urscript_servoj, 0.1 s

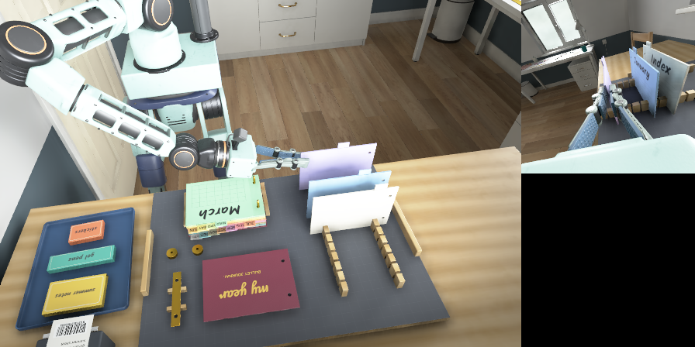R joints 38 79 49 120 65 26 10, 404 325 128, 3 96 -26, 100 -3 0, 9. Torso joints 396. Base. Camera 1020 153 745, -69 8 -72, 16 99 -5
servoj([0.6566, 1.3790, 0.8513, 2.0893, 1.1323, 0.4582, 0.1767])
rq_move(238)
set_torso([0.396])
set_base([0.000, 0.000, 0.0000])

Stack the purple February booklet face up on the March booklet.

servoj([0.6567, 1.3799, 0.8512, 2.0896, 1.1327, 0.4575, 0.1758])
rq_move(253)
